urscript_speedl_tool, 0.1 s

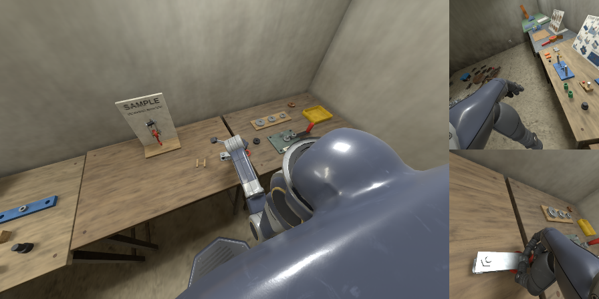R 63 666 484, 0 100 0, 32 0 95, 5, tips 18 32 107, 18 60 108, 6 45 63, -10 43 56, -22 42 51. L -569 293 -109, -21 97 15, 82 9 57, 96, tips 15 12 123, 21 -106 124, 4 -106 125, -13 -107 122, -28 -104 102. Base. Head -36 53. Camera 1523, 0 80 61, 100 0 0

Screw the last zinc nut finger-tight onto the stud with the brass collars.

speedl(in_tool([0.000, -0.001, -0.011, 0.00, 0.00, 0.00]), a=5) # right
rq_move(237) # right
set_thumb([0.005, -0.016, 0.006]) # right
set_index([0.000, 0.022, 0.005]) # right
set_middle([0.000, 0.000, 0.000]) # right
set_ring([0.000, 0.000, 0.000]) # right
set_little([0.000, 0.000, 0.000]) # right
speedl(in_tool([0.000, 0.000, 0.000, 0.00, 0.00, 0.00]), a=5) # left
rq_move(0) # left
set_thumb([0.000, 0.000, 0.000]) # left
set_index([0.000, 0.000, 0.000]) # left
set_middle([0.000, 0.000, 0.000]) # left
set_ring([0.000, 0.000, 0.000]) # left
set_little([0.000, 0.000, 0.000]) # left
set_base([0.000, 0.000, 0.00])
set_head([0.00, 0.00])
